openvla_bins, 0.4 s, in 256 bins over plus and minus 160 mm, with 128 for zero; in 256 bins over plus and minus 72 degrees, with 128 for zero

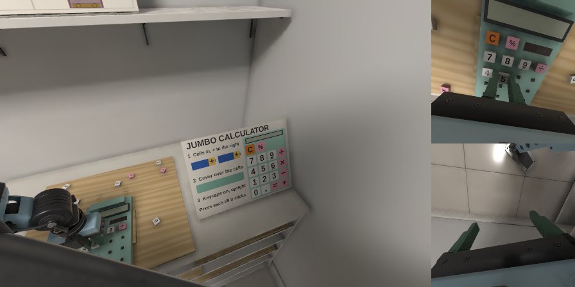R 332 845 542, 0 75 66, -64 -51 58, 110. L -376 309 537, 1 76 65, 94 -23 25, 21. Base. Head 12 41. Camera 1438, 0 -76 -66

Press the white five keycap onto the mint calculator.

128 128 128 128 128 128 255 128 133 133 128 128 128 1 128 128 128 128 128
